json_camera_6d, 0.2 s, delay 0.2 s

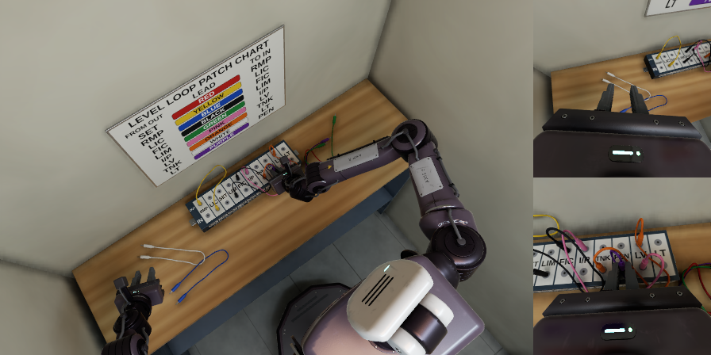R 30 -23 1364, -38 -29 88, 82 -54 18, 10. L -339 270 1079, -15 -37 92, 96 -26 5, 29. Base. Camera 1319, -5 -37 -93
{"right": {"position": [0.030, -0.023, 1.364], "rotation": [-0.426, -0.787, -0.445, 0.819, -0.545, 0.178], "gripper": 0.010}, "left": {"position": [-0.339, 0.270, 1.079], "rotation": [-0.222, -0.890, -0.397, 0.963, -0.263, 0.051], "gripper": 0.029}, "base": [0.000, 0.000, 0.000]}

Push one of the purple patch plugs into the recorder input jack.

{"right": {"position": [0.030, -0.021, 1.368], "rotation": [-0.440, -0.792, -0.424, 0.816, -0.549, 0.179], "gripper": 0.000}, "left": {"position": [-0.340, 0.268, 1.081], "rotation": [-0.222, -0.891, -0.396, 0.963, -0.263, 0.051], "gripper": 0.029}, "base": [0.000, 0.000, 0.000]}
